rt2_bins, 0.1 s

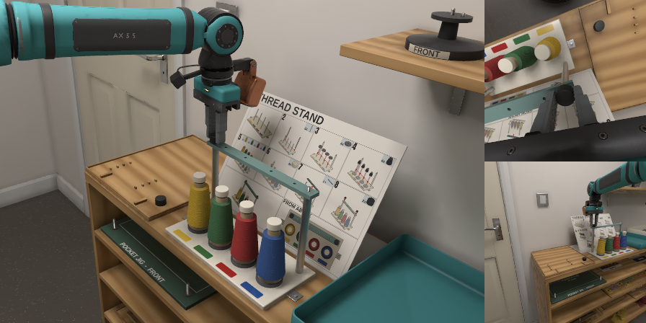R 584 -308 218, 0 0 -100, 38 92 0, 26. Camera -221 -841 648, 77 44 -46, 52 -86 4

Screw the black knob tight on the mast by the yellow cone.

0 128 128 128 128 129 88 218
